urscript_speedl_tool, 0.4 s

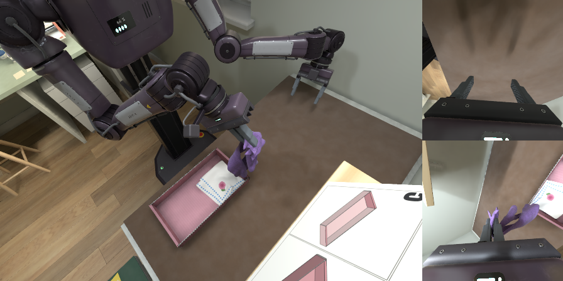R 38 408 244, 56 78 -28, -75 62 23, 4. L 296 634 576, -28 88 -38, 80 0 -59, 85. Base. Camera 736, -12 84 53, 99 14 0

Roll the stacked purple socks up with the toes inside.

speedl(in_tool([-0.075, -0.030, 0.015, 0.06, -0.08, -0.68]), a=5) # right
rq_move(255) # right
speedl(in_tool([0.000, 0.000, 0.000, 0.00, 0.00, 0.00]), a=5) # left
rq_move(59) # left
set_base([0.000, 0.000, 0.000])
